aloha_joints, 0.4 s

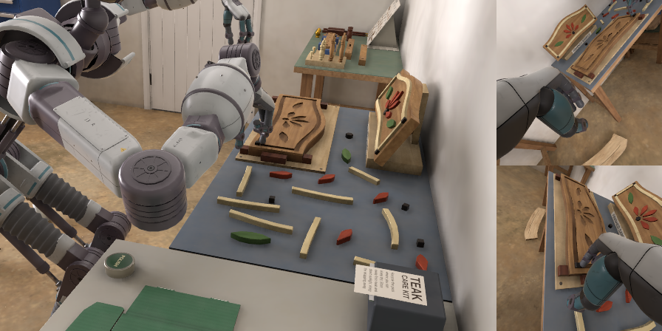R joints 108 39 -64 125 73 -83 27, 602 3 64, -8 -10 -99, 58 80 -13, 49, tips 22 11 153, 21 106 154, 8 54 93. L joints 133 112 -77 104 114 -79 -37, 452 683 176, 0 0 -100, -86 51 0, 26, tips 22 -35 153, 30 -81 154, 6 -81 154. Torso joints 275. Camera 721 -1272 609, -9 89 -44, 99 12 6
[2.324, 1.953, -1.349, 1.818, 1.997, -1.380, -0.638, 0.22, 0.022, -0.035, 0.153, 0.030, -0.081, 0.154, 0.006, -0.081, 0.154, 1.892, 0.683, -1.125, 2.184, 1.268, -1.447, 0.468, 0.41, 0.022, 0.011, 0.153, 0.021, 0.106, 0.154, 0.008, 0.054, 0.093, 0.275]

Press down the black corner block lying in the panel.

[2.324, 1.954, -1.348, 1.818, 1.997, -1.380, -0.638, 0.22, 0.022, -0.035, 0.153, 0.030, -0.080, 0.154, 0.006, -0.082, 0.154, 1.905, 0.680, -1.112, 2.201, 1.287, -1.466, 0.487, 0.41, 0.021, 0.011, 0.153, 0.022, 0.105, 0.154, 0.008, 0.054, 0.093, 0.275]
